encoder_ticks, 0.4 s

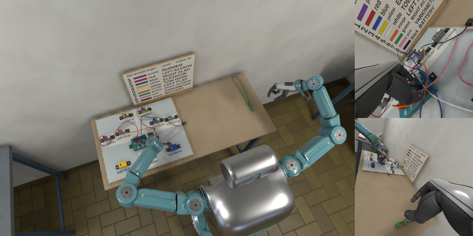R joints 99 81 -62 89 124 -80 -23, 474 -389 242, -4 31 -95, 75 64 18, 15, tips 15 26 124, 15 68 126, 7 44 74. L joints 119 70 -115 120 52 -64 59, 529 347 59, 3 17 -99, -100 -1 -3, 13, tips 15 -27 124, 15 -66 125, 6 -43 74. Torso joints 233. Base. Camera 23 322 1356, 41 -12 -90, -33 -95 -2
3175,2968,1348,3065,3461,1132,1790,15,15,26,124,15,68,126,7,44,74,3400,2843,741,3411,2644,1320,2715,13,15,-27,124,15,-66,125,6,-43,74,233,0,0,2048

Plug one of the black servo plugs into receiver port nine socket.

3175,2968,1348,3065,3461,1132,1789,15,15,25,125,15,68,126,7,44,74,3409,2886,770,3359,2787,1397,2624,13,15,-27,124,14,-67,125,6,-44,73,233,0,0,2048
